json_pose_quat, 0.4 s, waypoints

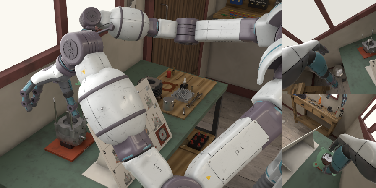R 791 -37 292, -15 1 -99, 6 100 0, 48, tips 21 11 154, 22 104 155, 9 55 79. L 691 419 439, 0 0 -100, -100 0 0, 119, tips 21 14 152, 30 -130 154, 6 -130 154. Base. Camera 178 1207 1038, 25 -82 -51, -95 -31 3
{"right": {"position": [0.791, -0.037, 0.292], "rotation": [0.073, -0.032, -0.997, -0.003], "gripper": 0.048, "thumb": [0.021, 0.011, 0.154], "index": [0.022, 0.104, 0.155], "middle": [0.009, 0.055, 0.079]}, "left": {"position": [0.691, 0.419, 0.439], "rotation": [0.001, -0.707, 0.707, -0.001], "gripper": 0.119, "thumb": [0.021, 0.014, 0.152], "index": [0.030, -0.130, 0.154], "middle": [0.006, -0.130, 0.154]}, "base": [0.000, 0.000, 0.000]}

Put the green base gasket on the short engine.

{"right": {"position": [0.836, 0.063, 0.325], "rotation": [0.069, -0.090, -0.994, -0.005], "gripper": 0.033, "thumb": [0.023, 0.033, 0.152], "index": [0.024, 0.085, 0.154]}, "left": {"position": [0.691, 0.419, 0.440]}}
